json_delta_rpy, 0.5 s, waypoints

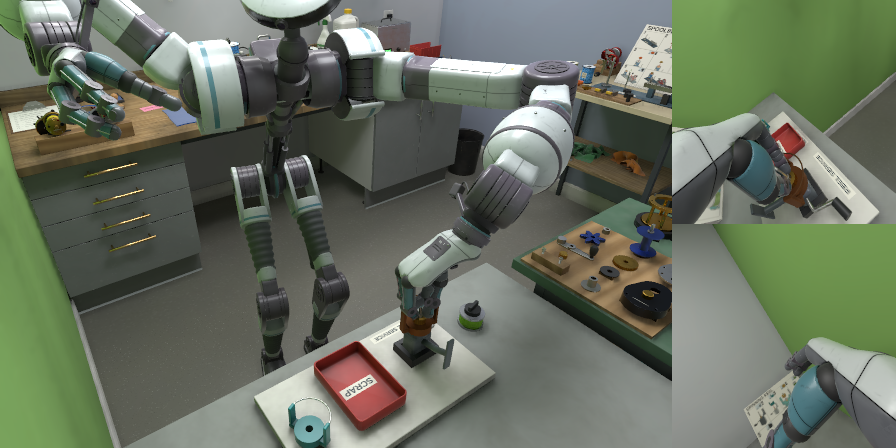R 592 -349 518, 57 73 -38, 82 -54 19, 119, tips 21 -14 152, 30 130 154, 6 130 155. L 727 44 129, 0 1 -100, -6 100 1, 0, tips 16 -43 153, 25 -67 155, 9 -55 87. Base. Camera 1271 -335 735, -78 31 -54, 37 93 0

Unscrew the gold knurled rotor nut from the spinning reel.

{"right": {"position": {"x": 2.8, "y": 0.1, "z": -0.6}, "rotation": {"roll": -0.1, "pitch": 0.1, "yaw": -0.1}, "thumb": {"thumb_x": -0.1, "thumb_y": 0.0, "thumb_z": 0.0}, "middle": {"middle_x": -0.1, "middle_y": 0.0, "middle_z": 0.0}}, "left": {"position": {"x": -0.6, "y": 3.4, "z": -12.0}, "rotation": {"roll": -0.6, "pitch": -0.3, "yaw": 35.4}, "thumb": {"thumb_x": 5.3, "thumb_y": -4.5, "thumb_z": -1.5}, "index": {"index_x": 0.3, "index_y": 2.9, "index_z": -0.8}, "middle": {"middle_x": 0.0, "middle_y": 0.0, "middle_z": -0.1}}, "base": {"forward": 0.0, "left": -0.1, "turn_left": 0.0}}
